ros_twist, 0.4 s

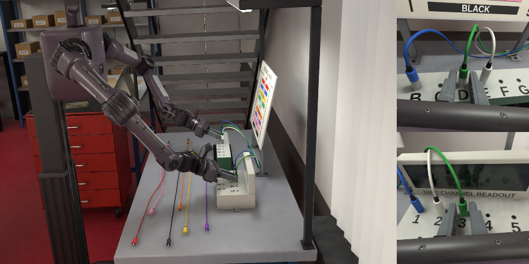R 644 -210 931, 89 16 -43, 17 -98 -2, 19. L 613 195 959, 89 -16 -42, -18 -98 1, 19. Base. Camera 550 -1727 1630, -2 95 -32, 100 1 -5

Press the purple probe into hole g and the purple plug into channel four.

right_twist: {linear: {x: -0.068, y: -0.022, z: 0.052}, angular: {x: 0.00, y: 0.03, z: 0.00}}
right_gripper: {position: 0.019}
left_twist: {linear: {x: -0.063, y: 0.013, z: 0.050}, angular: {x: 0.01, y: 0.05, z: 0.00}}
left_gripper: {position: 0.019}
cmd_vel: {linear: {x: 0.000, y: 0.000}, angular: {z: 0.000}}
